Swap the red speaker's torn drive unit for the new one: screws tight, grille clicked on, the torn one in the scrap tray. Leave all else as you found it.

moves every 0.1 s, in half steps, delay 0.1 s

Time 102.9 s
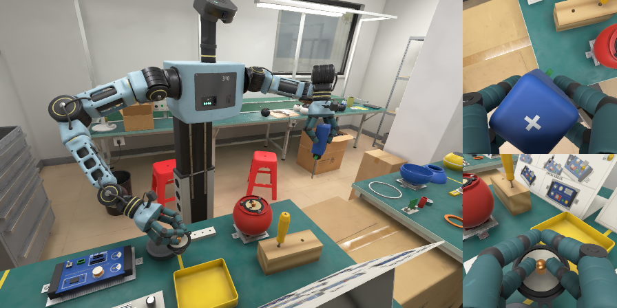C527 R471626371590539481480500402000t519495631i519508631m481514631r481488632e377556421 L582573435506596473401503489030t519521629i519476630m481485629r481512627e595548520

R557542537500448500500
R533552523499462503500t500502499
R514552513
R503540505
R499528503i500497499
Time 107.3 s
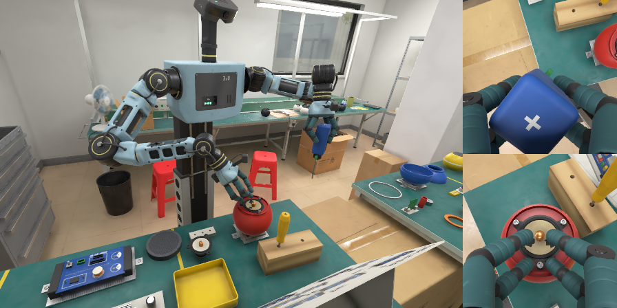C527 R518615405564577493489500401013t519486631i519515631m481514631r481485631e407581411 L583573435506596473401503489030t519521629i519476630m481485629r481512627e595548520

hold
R498500501
Li500536482r500477486
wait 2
R498508501
R499516503
R499518503
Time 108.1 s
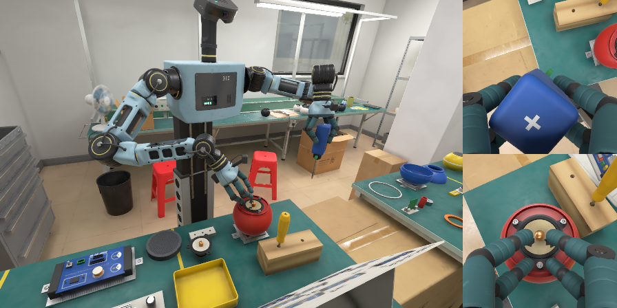C527 R518615405564577493489500401013t519486631i519515631m481514631r481485631e407581411 L583573435506596473401503489030t519521629i519476630m481485629r481512627e595548520

R498516501
R498512501
R497510502
R497506502
hold
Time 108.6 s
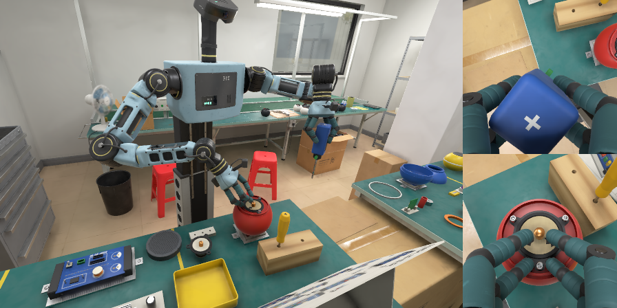C527 R518619405564577493489500401013t519486631i519515631m481514631r481485631e407582412 L583573435506596473401503489030t519521629i519476630m481485629r481512627e595548520

hold
Rt500505500i500495500m500495500r500505500
hold
Rt500506500i500495500
R496504500t500506500i500495500r500505500
Rt500506500i500495500m500500499r500505500
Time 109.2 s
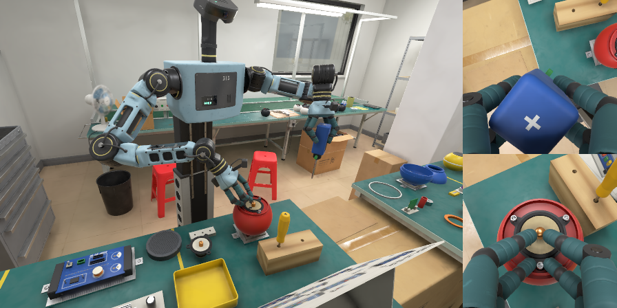C527 R518619405564576493489500401004t519490631i519510631m481512631r481488631e406582412 L583573435506596472401503489030t519521629i519476630m481485629r481512627e595548520

Ri500495500m500501500r500501500
Rt500502498i500497498m500495498r500505498
Rt500502498i500496497m500493498r500505497
hold
Rt500504499i500495498m500492498r500506498
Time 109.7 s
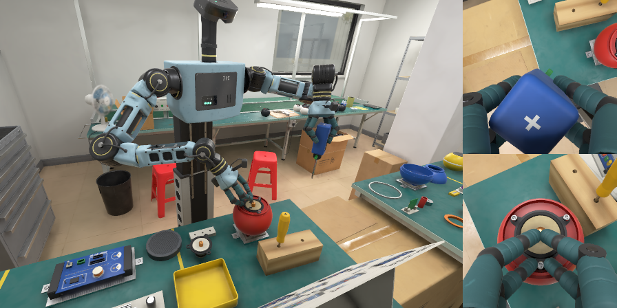C527 R518619405564576493489500401000t519494631i519507631m481512631r481490631e406582412 L583573435506596472401503489030t519521629i519476630m481485629r481512627e595548520

Rm500493498
hold
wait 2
R497498502
R497490502
R497484502
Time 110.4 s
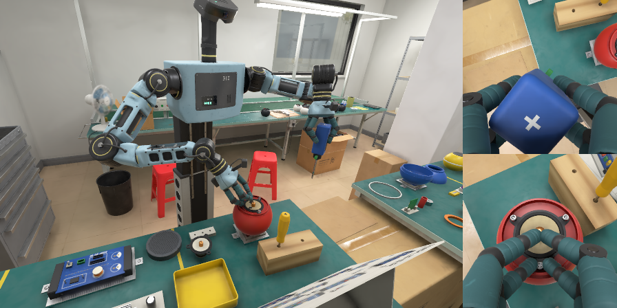C527 R518619405564577493489500401000t519495631i519508631m481511631r481490631e406582412 L583573435506596473401503489030t519521629i519476630m481485629r481512627e595548520

R496476500
R491470491500506500500t500502499i500495498
R482466476500512500500i500496498m500494498
R463474447500528500500
R445488418500540500500r500506498
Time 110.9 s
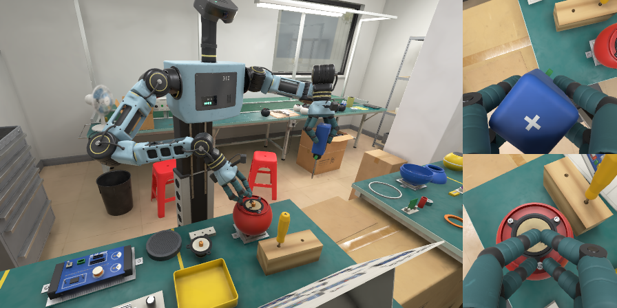C527 R516613402563577490484500401000t519495631i519508631m481510631r481490631e406581411 L583573435506596472401503489030t519521629i519476630m481485629r481512627e595548520

R432514398500550500500
R429536393500554500500t500502499
R430558395500556500500e472496520
R435572404498558501500e486512524
R442578418498556501500
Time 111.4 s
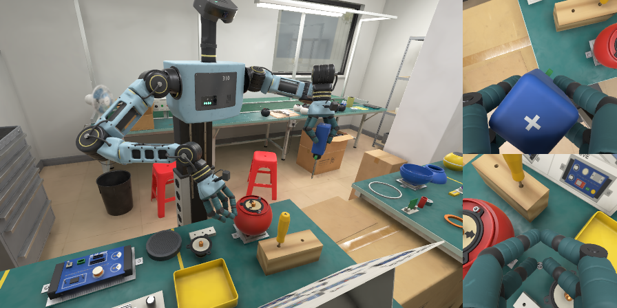C527 R503619380556577468450501414000t519495631i519508631m481510631r481489631e397577413 L582573435506596473401503489030t519521629i519476630m481485629r481512627e595548520

R454578434498552501500
R467570454498536501500
R478560473i500497499
R487540489
hold
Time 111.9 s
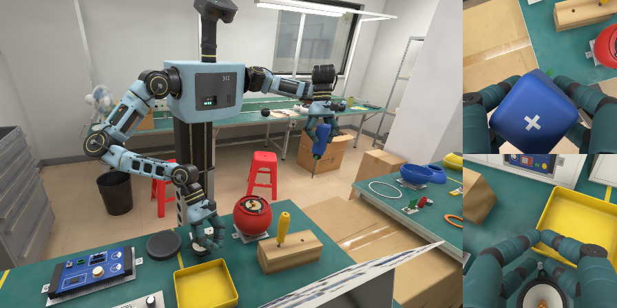C527 R495634368544577454428500431000t519495631i519508631m481510631r481489631e398582419 L583573435506596473401503489030t519521629i519476630m481485629r481512627e595548520

hold
hold
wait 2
R494504506
R491510509
R489512513
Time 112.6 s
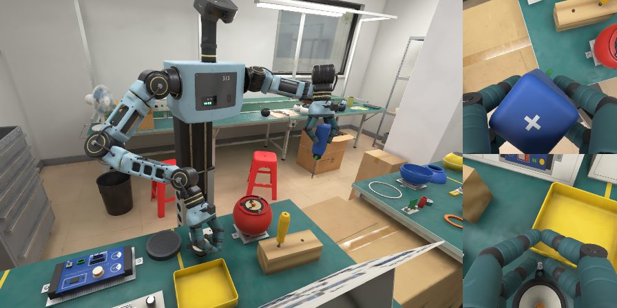C527 R494636367544577454427500431000t519495631i519508631m481510631r481489631e398583420 L583573435506596473401503489030t519521629i519476630m481485629r481512627e595548520

R489512513
R491510509
R494508506
R497506502
R498506501
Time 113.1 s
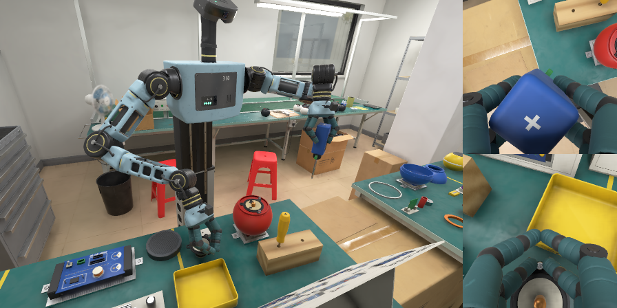C527 R492639369544577453427500431000t519495631i519508631m481510631r481489631e397583421 L583573435506596473401503489030t519521629i519476630m481485629r481512627e595548520

R499506503
R499506503
hold
hold
hold
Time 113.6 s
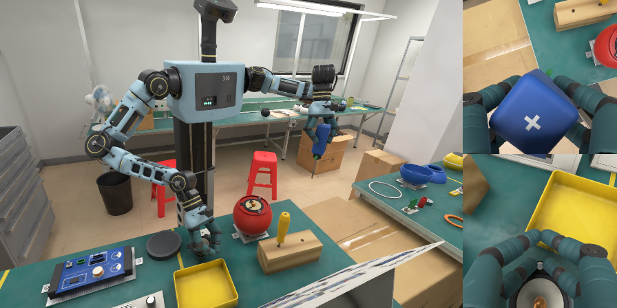C527 R492640369544577454427500431000t519495631i519508631m481510631r481489631e397584421 L583573435506596473401503489030t519521629i519476630m481485629r481512627e595548520

R498500501t500501499
Rt500499499i500499499m500497498r500503498
Rt500493500i500504500m500501499r500499499
Rt500491501i500508501m500504500r500496500
Rt500492501m500504500r500496500
Ri500505500
Ri500502500
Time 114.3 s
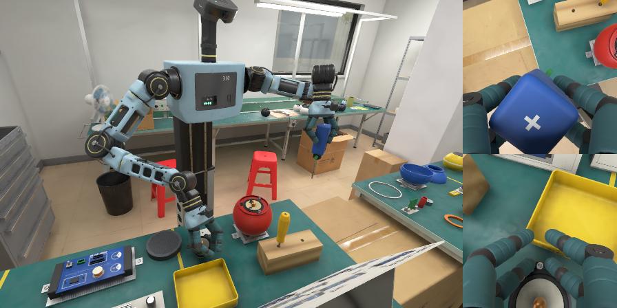C527 R492640369544577454427500431012t519486631i519514631m481514631r481486631e398584421 L583573435506596473401503489030t519521629i519476630m481485629r481512627e595548520

Rt500500499
Rt500501500
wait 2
R497486504
R500472504500502500500e498490488
R511448508507504505500
R526430513516508512500
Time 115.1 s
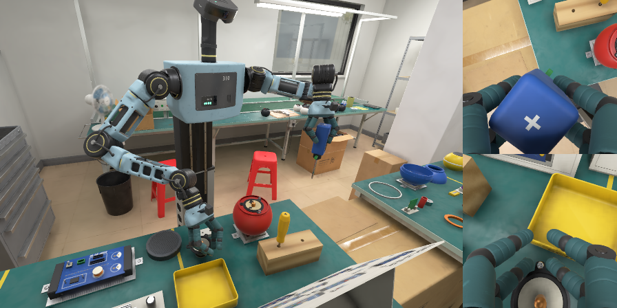C527 R493638369543577453427500432013t519486631i519515631m481515631r481485631e397583421 L583573435506596473401503489030t519521629i519476630m481485629r481512627e595548520

R549416523529516523500
R572412535542520534500
R592414545552524540500
R605418553557524541500
R615432557559524540500
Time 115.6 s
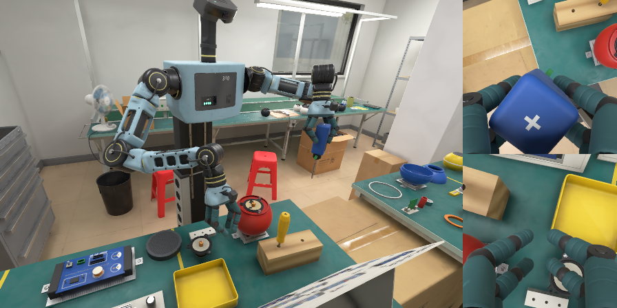C527 R505621375521594472418501442013t519486631i519515631m481515631r481485631e417587412 L582573435506596473401503489030t519521629i519476630m481485629r481512627e595548520

R617448561560524537500
R612470561561522535500
R598492555555522529500
R569516542539516520500
R540532526
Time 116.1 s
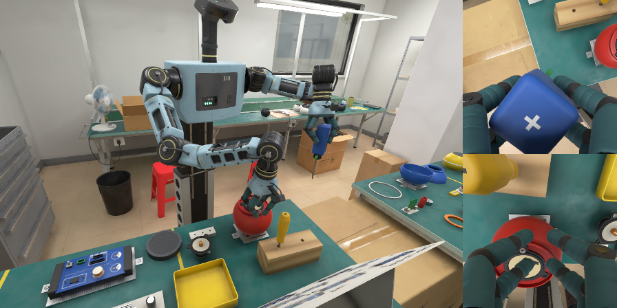C527 R528615388493599514409500458013t519486631i519515631m481515631r481485631e460579409 L583573435506596473401503489030t519521629i519476630m481485629r481512627e595548520

R514528513
R500516504501500497500
hold
hold
hold
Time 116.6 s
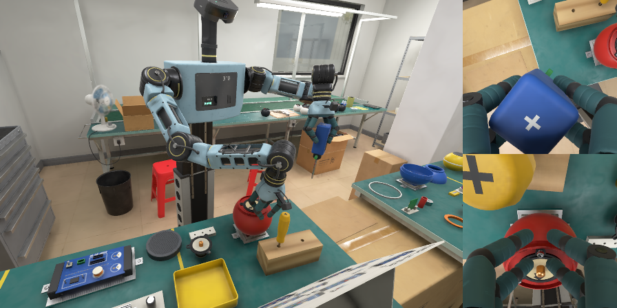C527 R532619391491598519408500460013t519486631i519515631m481515631r481485631e467576412 L583573435506596472401503489030t519521629i519476630m481485629r481512627e595548520

R498508501
R496516500e498498497
R496518500e498498497
R494516501e499498498
R496512500
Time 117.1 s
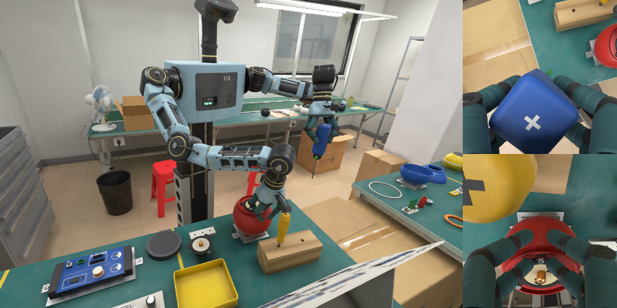C527 R532621391491598519409500460013t519486631i519515631m481515631r481485631e467576411 L583573435506596472401503489030t519521629i519476630m481485629r481512627e595548520

R496510500
R496508500
hold
hold
Rt500506500i500495500m500496501r500504501
hold
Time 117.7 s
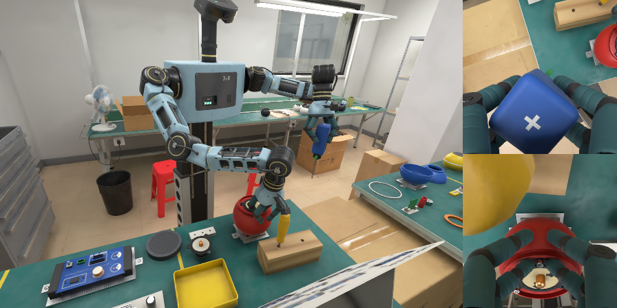C527 R532623391491598519409500460013t519486631i519515631m481515631r481486631e467576411 L583573435506596472401503489030t519521629i519476630m481485629r481512627e595548520

Rt500506500i500495500
Rt500506500i500495500m500499500r500505500
Ri500495500r500501500
Ri500495500r500501499
Rt500503498i500497498m500494498r500506498
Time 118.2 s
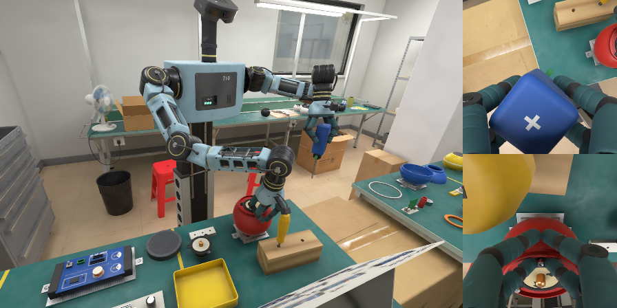C527 R532622391491598520409500460000t519494632i519509631m481514632r481488632e467576411 L583573435506596472401503489030t519521629i519476630m481485629r481512627e595548520

Rt500505497i500494497m500490497r500509497
Rt500503498i500496498m500492498r500507498
Ri500496498r500506498
Rm500493498
hold
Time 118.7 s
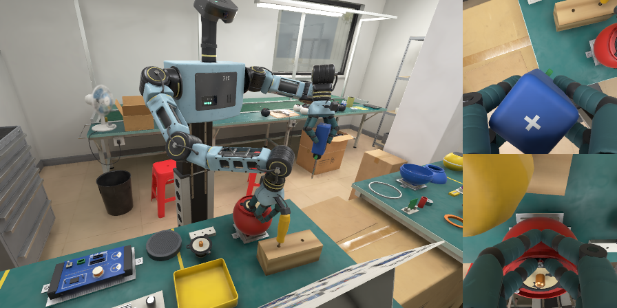C527 R532623390491598520408500460000t519495631i519508631m481513631r481490631e467576411 L583573435506596472401503489030t519521629i519476630m481485629r481512627e595548520

hold
R498502501
R498498501
R498494501
R497492502
hold
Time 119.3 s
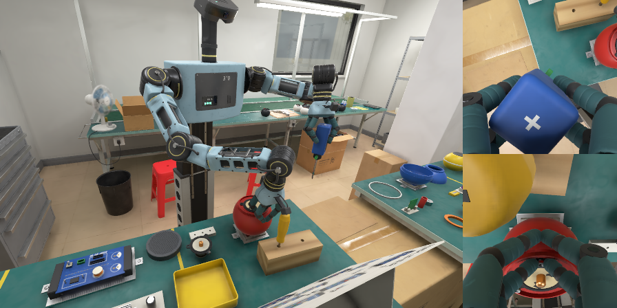C527 R532622390491598519408500460000t519495631i519508631m481512631r481490631e467576411 L583573435506596473401503489030t519521629i519476630m481485629r481512627e595548520

hold
hold
R496498500
hold
hold
R497498502i500497498
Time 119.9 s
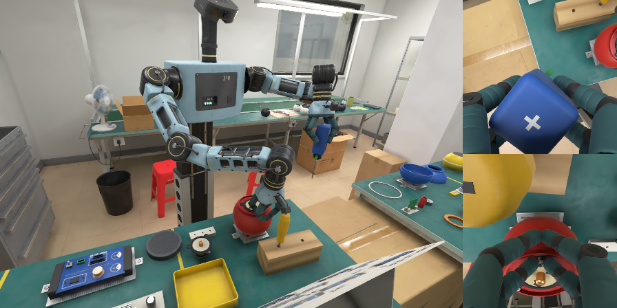C527 R532622390491598519409500460000t519495631i519508631m481512631r481490631e467576411 L583573435506596472401503489030t519521629i519476630m481485629r481512627e595548520

hold
R495496503
hold
hold
Rt500502499
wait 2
R494480501
R489462501500496500500
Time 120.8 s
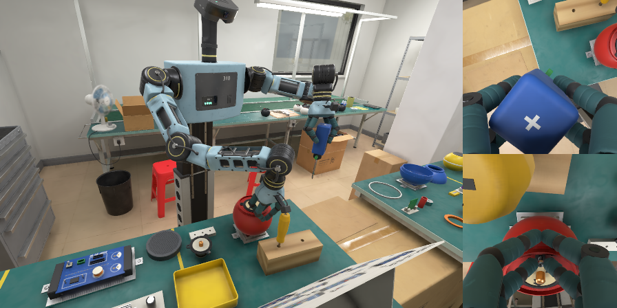C527 R532621391491598519408500460000t519495631i519508630m481512631r481490631e466576411 L583573435506596473401503489030t519521629i519476630m481485629r481512627e595548520

R477452504500474500500e488486479
R463456504500448500500e472478463
R450462505500430500500t500501499i500497499m500495498e457470448
R444468506500422500500r500505498e450460443
R439474506501420502500e445454443
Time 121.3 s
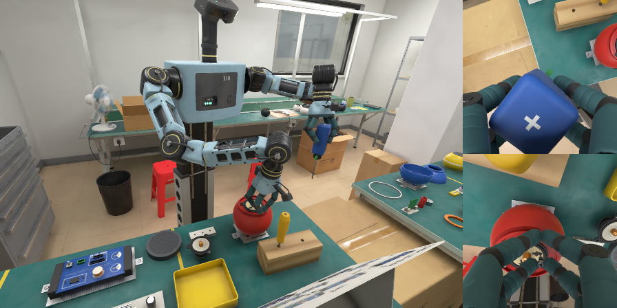C527 R527613391488598516421500439000t519495631i519508630m481512631r481490631e462574406 L583573435506596472401503489030t519521629i519476630m481485629r481512627e595548520

R439480506503418501500e445448446
R439490506503418501500e445446451
R439498506504418503500e445442455
R439510506504418503500r500504498e446440461
R438518507504420503500e446448469
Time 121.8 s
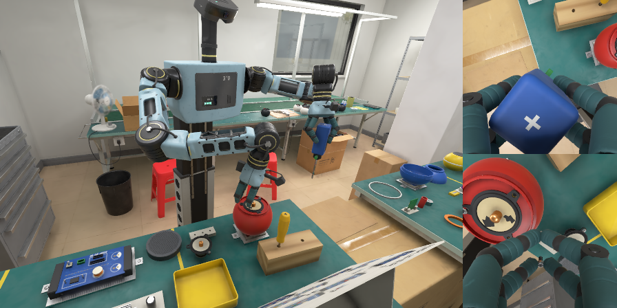C527 R515610392481598505470499405000t519495630i519508630m481512631r481490631e449564394 L583573435506596472401503489030t519521629i519476630m481485629r481512627e595548520

R438530507503420501500
R438536507503420501500
R444542506503418501500
R448544506501418502500
R453548506500420500500t500503499i500496499
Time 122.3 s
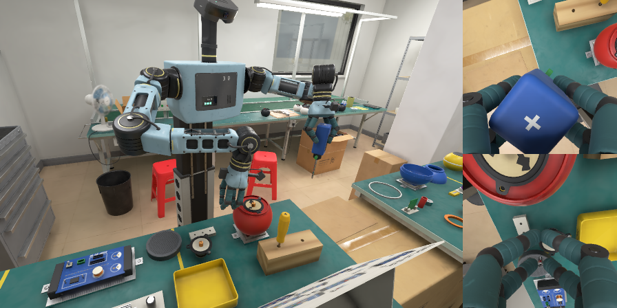C527 R502616393480598494530500405000t519495630i519508630m481511631r481490631e437558390 L583573435506596472401503489030t519521629i519476630m481485629r481512627e595548520

R456552507500420500500
R456556507500420500500
R456556507500420500500
R460552506500420500500
R464550506500424500500
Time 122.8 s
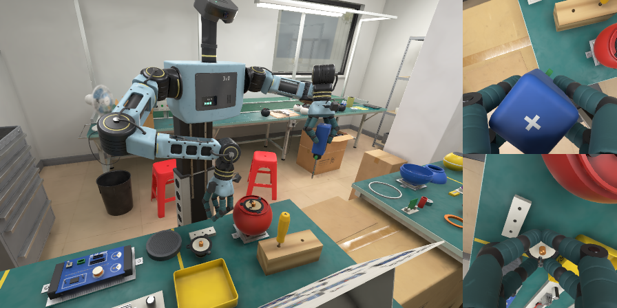C527 R493628393487598483579500439000t519495630i519508631m481511631r481490631e426559391 L583573435506596473401503489030t519521629i519476630m481485629r481512627e595548520

R471552505500446500500t500502500i500497499
R477552504500472500500
R486538503
R492520502500498500500t500502499
R498504501
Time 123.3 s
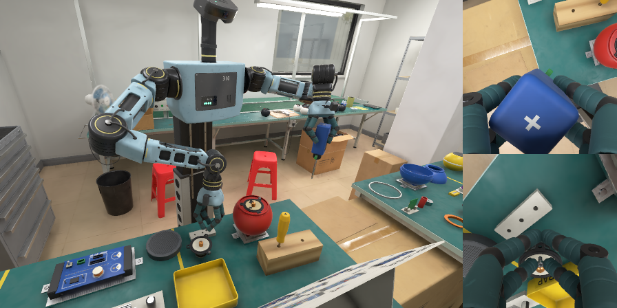C527 R488639394494598480596500471000t519495631i519508631m481511631r481490631e419560392 L583573435506596473401503489030t519521629i519476630m481485629r481512627e595548520

hold
hold
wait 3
R501500502
hold
hold
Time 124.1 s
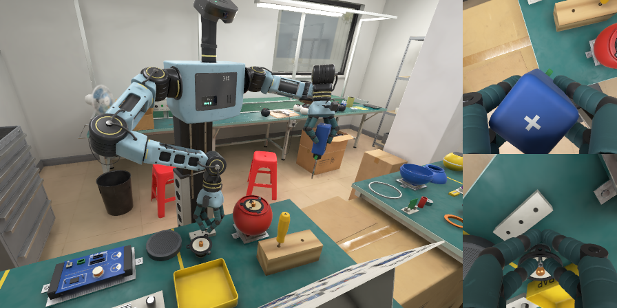C527 R488639394494598480596500471000t519495631i519508631m481511631r481490631e419561392 L583573435506596473401503489030t519521629i519476630m481485629r481512627e595548520

Lt499478492m500528484
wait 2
R496506500
R496512500
R496514500
R497512502
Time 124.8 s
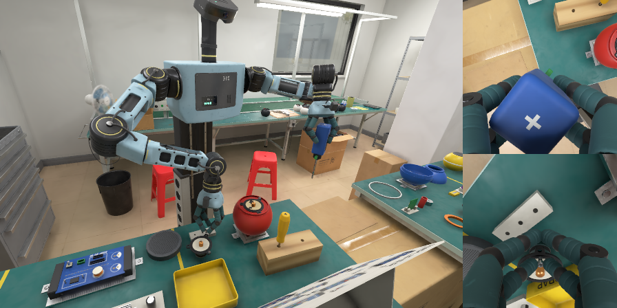C527 R488640393494598480596500471000t519495631i519508631m481511631r481490631e420561393 L583573435506596473401503489030t520521629i519476630m481485629r481512627e595548520

R497508502
R497506502
R498506501
R498506501
R498506501
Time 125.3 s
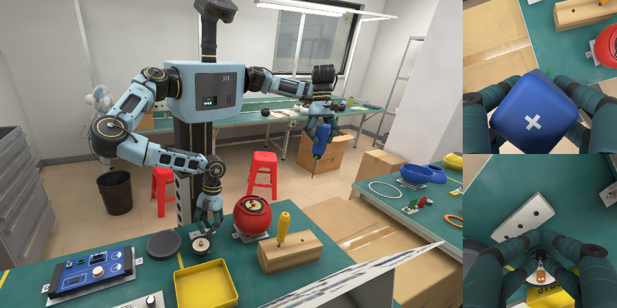C527 R487643393494598480596500471000t519495631i519508631m481511631r481490631e420562393 L583573435506596473401503489030t520521629i519476630m481485629r481512627e595548520

R498506501
hold
hold
hold
hold
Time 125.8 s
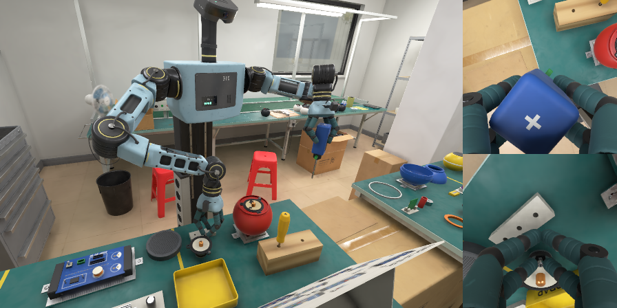C527 R488644393494598480596500471000t519495631i519508631m481511631r481490631e420562393 L583573435506596473401503489030t520521629i519476630m481485629r481512627e595548520

hold
Rt500499499i500499499m500498499r500502499
Rt500494500i500503500m500501500r500499500
Rt500491500i500506500m500503500r500496500
Rm500503500r500496500
Rm500503500r500496500
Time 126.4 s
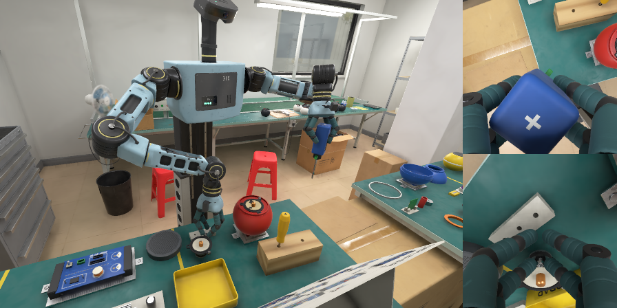C527 R487644393494598480596500471007t519489631i519511631m481513631r481488631e420562393 L583573435506596473401503489030t520521629i519476630m481485629r481512627e595548520

Rm500501500r500498500
hold
Ri500501500
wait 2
R497486502
R499468503502500499500
R511440508510504497500
R526416513521506493500
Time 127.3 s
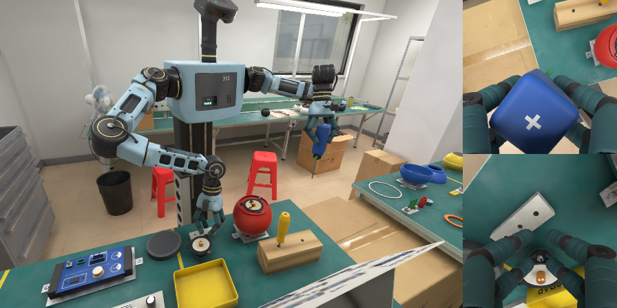C527 R487642393494598480596500471013t519486631i519515631m481515631r481485631e419562393 L583573435506596473401503489030t520521629i519476630m481485629r481512627e595548520

R548398524538512486500
R568388531551518481500e513468486
R584388540555520479500
R596394545548522480500
R610412553532522487500
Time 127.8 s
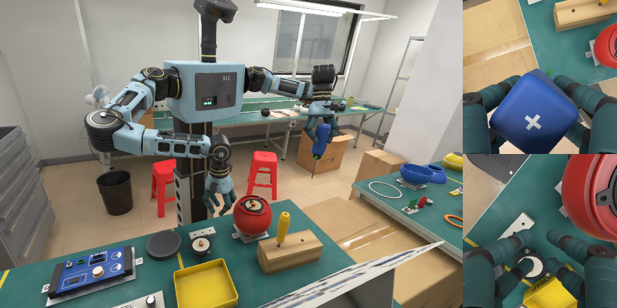C527 R498621399503600507592499462013t519486631i519515631m481515631r481485631e421556390 L583573435506596473401503489030t520521629i519476630m481485629r481512627e595548520

R618434560513524495500
R618466563485522511500
R610496562461520524500e674486520
R597520554445518533500
R581532546442516535500
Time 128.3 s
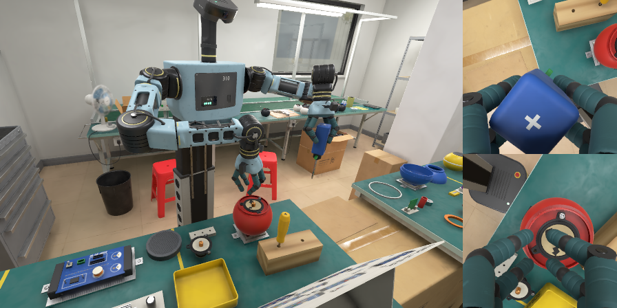C527 R523610411504599510585502447013t519486631i519515631m481515631r481485631e445555390 L583573435506596473401503489030t520521629i519476630m481485629r481512627e595548520

R555542533458512523500
R532546521476506511500
R512534509
hold
R496506500
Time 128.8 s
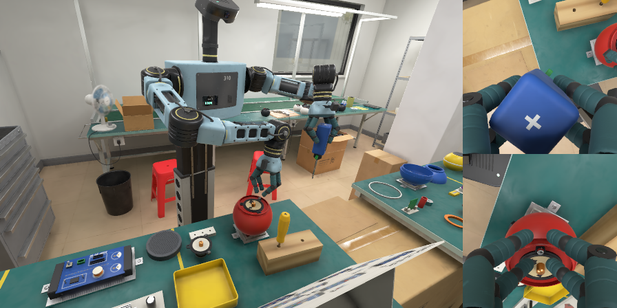C527 R535618417487598484580501440013t519486631i519515631m481515631r481485631e469555400 L583573435506596472401503489030t520521629i519476630m481485629r481512627e595548520

hold
hold
R498508501
R497516499
R496518500
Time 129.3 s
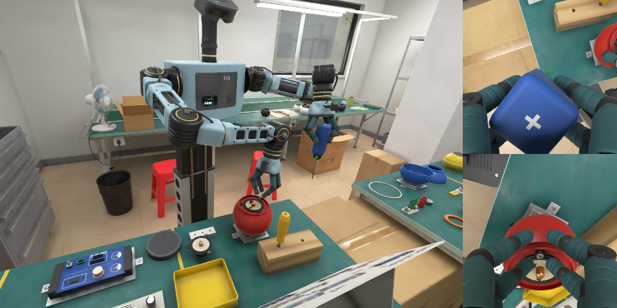C527 R535619417488598483580500441013t519486631i519515631m481515631r481485631e470556401 L583573435506596472401503489030t520521629i519476630m481485629r481512627e595548520

R496516500
R497514502
R497512502
hold
hold
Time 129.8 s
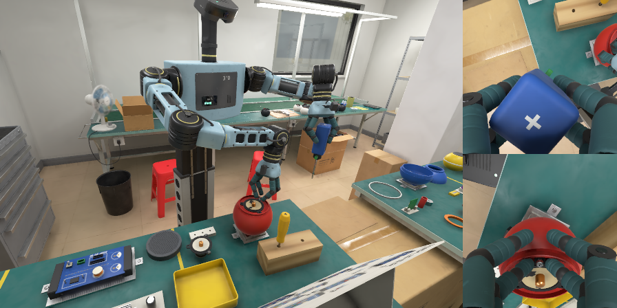C527 R535623417488598483580500441013t519486631i519515631m481514631r481485631e470557401 L583573435506596473401503489030t520521629i519476630m481485629r481512627e595548520

Rm500501500
hold
Rm500501501
Rt500504500i500496500m500497501r500503501
hold
Rt500504500i500496500m500496500r500504500
Rt500504500i500495500m500494500r500505500
